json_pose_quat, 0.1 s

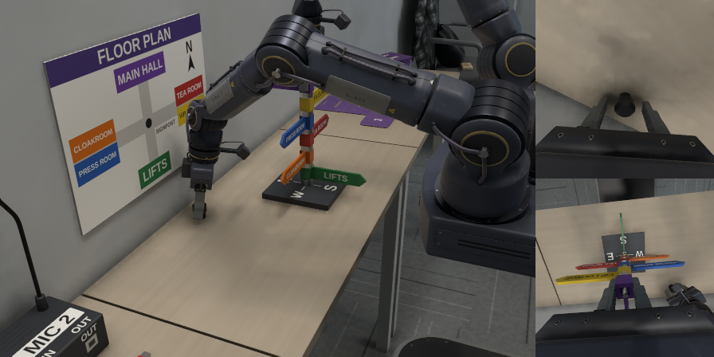R 473 -52 1023, 0 0 -100, 0 100 0, 25. L 653 163 777, 15 9 -98, -49 87 0, 60. Base. Camera 17 1063 1381, 41 -80 -44, -90 -44 -4
{"right": {"position": [0.473, -0.052, 1.023], "rotation": [0.001, 0.000, 1.000, 0.000], "gripper": 0.025}, "left": {"position": [0.653, 0.163, 0.777], "rotation": [0.084, -0.255, 0.963, 0.022], "gripper": 0.060}, "base": [0.000, 0.000, 0.000]}

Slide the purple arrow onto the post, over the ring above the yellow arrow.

{"right": {"position": [0.473, -0.052, 1.022], "gripper": 0.052}, "left": {"position": [0.653, 0.163, 0.776], "gripper": 0.020}}
